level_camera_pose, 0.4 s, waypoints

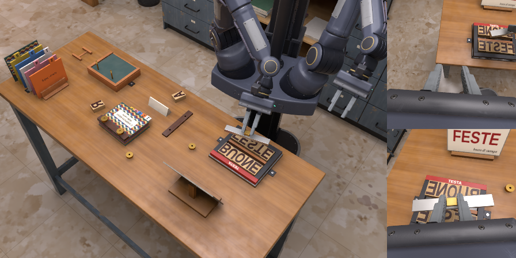R 189 1015 833, -29 72 -63, -91 0 41, 20. L 472 926 842, -41 76 -50, -77 0 64, 36. Base. Camera 1143, 0 77 64, 100 0 0
R547754458471572437409500541020 L618732461459576450423500564036 B500500500

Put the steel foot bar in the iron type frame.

R561767468456572446422500563011 L618732461458576450423500564036
